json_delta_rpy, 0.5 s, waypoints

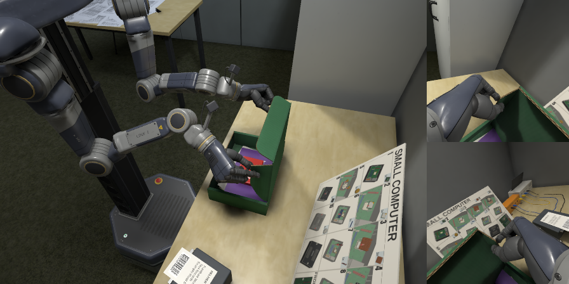R 587 -129 200, 78 31 -55, 37 -93 0, 0, tips 16 38 124, 16 54 126, 6 45 63, -10 43 56, -22 42 51. L 588 128 200, 78 -31 -55, -37 -93 0, 0, tips 15 -39 124, 16 -54 126, 6 -45 62, -10 -43 56, -22 -42 51. Base. Camera 688 -553 786, -30 62 -73, 93 35 -9

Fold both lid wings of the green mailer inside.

{"right": {"position": {"x": -8.0, "y": -9.8, "z": -1.8}, "rotation": {"roll": -0.4, "pitch": 0.7, "yaw": 5.4}, "grip": 0.04, "thumb": {"thumb_x": -0.7, "thumb_y": -8.1, "thumb_z": -0.2}, "index": {"index_x": -0.3, "index_y": 12.5, "index_z": -0.1}, "middle": {"middle_x": 0.0, "middle_y": -0.5, "middle_z": 2.5}, "ring": {"ring_x": -0.3, "ring_y": -0.6, "ring_z": 0.1}, "little": {"little_x": 0.2, "little_y": 0.0, "little_z": 1.1}}, "left": {"position": {"x": -8.0, "y": 9.9, "z": -1.5}, "rotation": {"roll": 0.6, "pitch": 0.6, "yaw": -5.6}, "grip": 0.03, "thumb": {"thumb_x": -0.7, "thumb_y": 7.3, "thumb_z": -0.4}, "index": {"index_x": -1.2, "index_y": -9.6, "index_z": -1.1}, "middle": {"middle_x": 0.0, "middle_y": 0.4, "middle_z": 0.2}, "ring": {"ring_x": -0.1, "ring_y": 0.4, "ring_z": 1.9}, "little": {"little_x": 0.7, "little_y": 0.8, "little_z": 0.7}}, "base": {"forward": 0.0, "left": -0.1, "turn_left": 0.0}}
